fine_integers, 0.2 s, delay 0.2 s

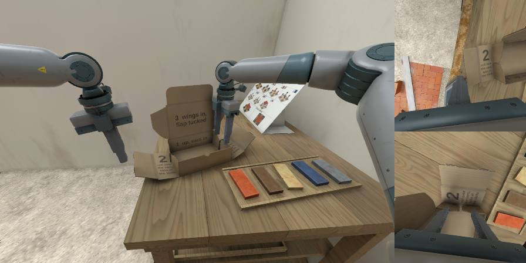R 650 -190 80, 1 0 -100, -97 -24 -1, 69. L 527 173 102, 3 -8 -100, 26 -96 9, 0. Base. Head -8 28. Camera 142 -11 389, 87 -12 -48, -14 -99 0
65022,-19024,7961,-24707,19307,-51,6854,52667,17302,10169,30261,4089,317,0,0,0,0,-1410,4961

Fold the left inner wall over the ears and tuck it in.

64876,-19179,6701,-24776,19366,52,6941,52479,17419,2477,30222,4077,218,0,-8,0,1,-1410,4961
